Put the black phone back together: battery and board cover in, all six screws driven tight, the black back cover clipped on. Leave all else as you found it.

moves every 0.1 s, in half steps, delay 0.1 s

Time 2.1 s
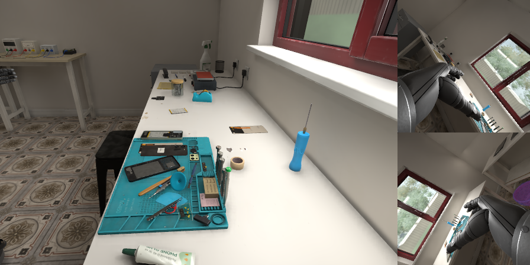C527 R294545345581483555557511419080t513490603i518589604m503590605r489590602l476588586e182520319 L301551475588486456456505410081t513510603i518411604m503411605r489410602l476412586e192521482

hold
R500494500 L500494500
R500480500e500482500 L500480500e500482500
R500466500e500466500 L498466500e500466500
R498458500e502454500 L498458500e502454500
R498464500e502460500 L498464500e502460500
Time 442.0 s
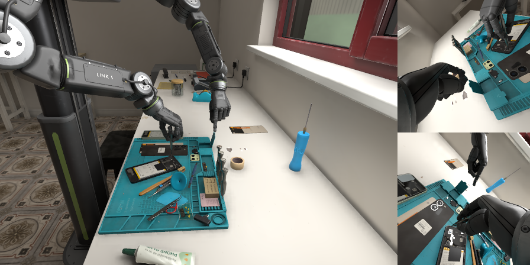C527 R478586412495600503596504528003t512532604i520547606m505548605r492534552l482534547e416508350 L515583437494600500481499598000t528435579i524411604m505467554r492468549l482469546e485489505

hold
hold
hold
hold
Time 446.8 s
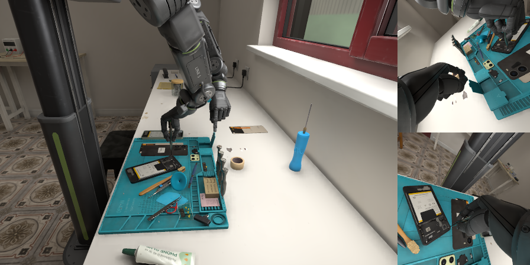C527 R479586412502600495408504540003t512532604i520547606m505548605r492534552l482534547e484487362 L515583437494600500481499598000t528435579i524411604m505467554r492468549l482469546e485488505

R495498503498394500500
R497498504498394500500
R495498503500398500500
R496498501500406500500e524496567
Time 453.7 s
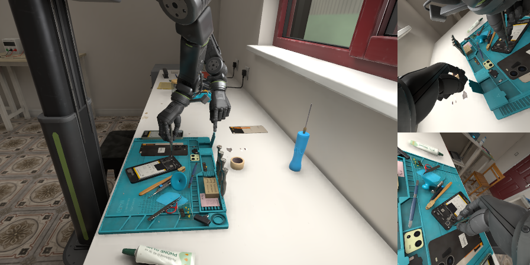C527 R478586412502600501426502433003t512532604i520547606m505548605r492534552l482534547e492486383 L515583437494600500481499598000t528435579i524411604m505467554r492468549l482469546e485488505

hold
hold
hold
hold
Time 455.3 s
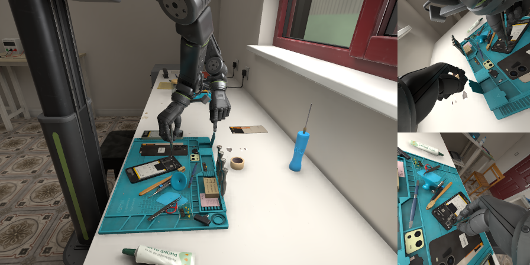C527 R479586412502600501426502433003t512532604i520547606m505548605r492534552l482534547e492486383 L515583437494600500481499598000t528435579i524411604m505467554r492468549l482469546e485488505

R496498501
hold
hold
hold
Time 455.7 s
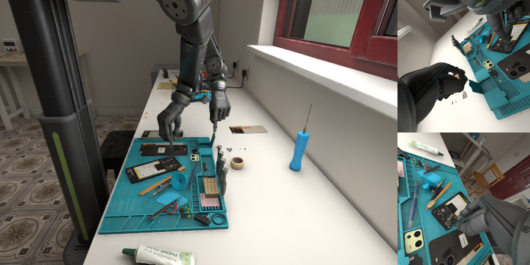C527 R478586412502600501426502433003t512532604i520547606m505548605r492534552l482534547e492486383 L515583437494600500481499598000t528435579i524411604m505467554r492468549l482469546e485488505

hold
hold
hold
hold
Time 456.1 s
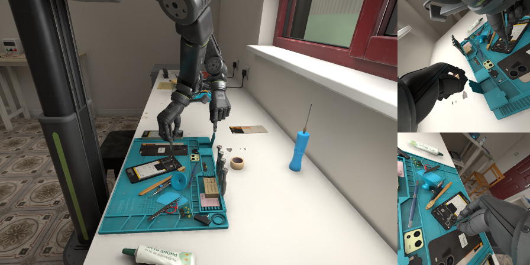C527 R478586412502600501426502433003t512532604i520547606m505548605r492534552l482534547e492486383 L515583437494600500481499598000t528435579i524411604m505467554r492468549l482469546e485488505

R500500500
hold
hold
hold
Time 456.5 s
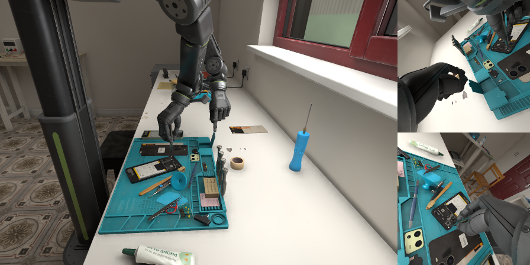C527 R479586412502600501426502433003t512532604i520547606m505548605r492534552l482534547e492486383 L515583437494600500481499598000t528435579i524411604m505467554r492468549l482469546e485488505

hold
hold
hold
hold
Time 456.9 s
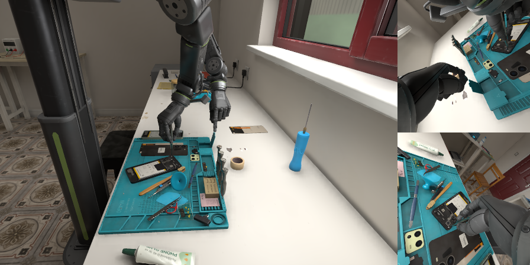C527 R479586412502600501426502433003t512532604i520547606m505548605r492534552l482534547e492486383 L515583437494600500481499598000t528435579i524411604m505467554r492468549l482469546e485488505

hold
hold
hold
hold
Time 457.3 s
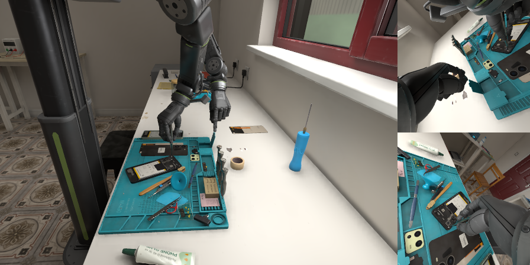C527 R479586412502600501426502433003t512532604i520547606m505548605r492534552l482534547e492486383 L515583437494600500481499598000t528435579i524411604m505467554r492468549l482469546e485488505

hold
hold
hold
hold
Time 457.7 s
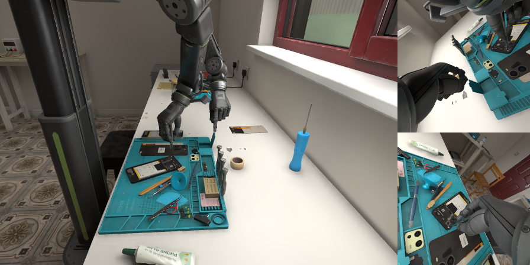C527 R479586412502600501426502433003t512532604i520547606m505548605r492534552l482534547e492486383 L515583437494600500481499598000t528435579i524411604m505467554r492468549l482469546e485488505

hold
hold
R498502502
R496504501
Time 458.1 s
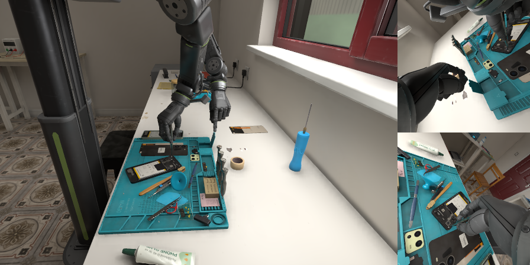C527 R479586412502600501426502433003t512532604i520547606m505548605r492534552l482534547e492486383 L515583437494600500481499598000t528435579i524411604m505467554r492468549l482469546e485488505

hold
hold
R498500500
hold
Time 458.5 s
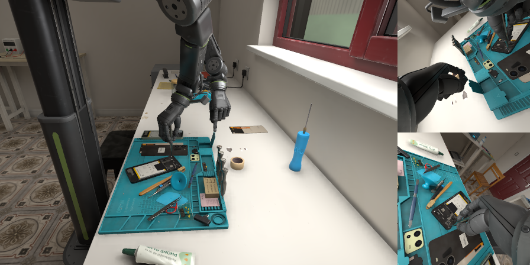C527 R478587412502600501426502433003t512532604i520547606m505548605r492534552l482534547e492487383 L515583437494600500481499598000t528435579i524411604m505467554r492468549l482469546e485488505

hold
hold
hold
hold
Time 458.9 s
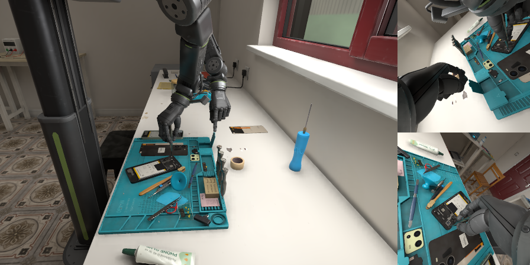C527 R478587412502600501426502433003t512532604i520547606m505547605r492534552l482534547e492487383 L515583437494600500481499598000t528435579i524411604m505467554r492468549l482469546e485488505

hold
R500500500
hold
hold
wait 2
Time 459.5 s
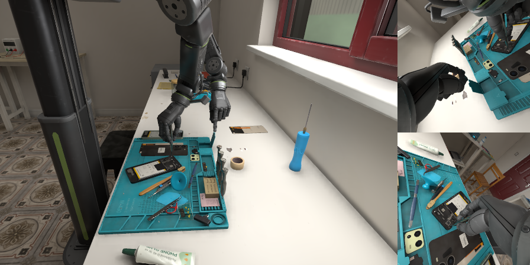C527 R479587412502600501426502433003t512532604i520547606m505547605r492534552l482534547e492487383 L515583437494600500481499598000t528435579i524411604m505467554r492468549l482469546e485488505

hold
hold
hold
R498498500
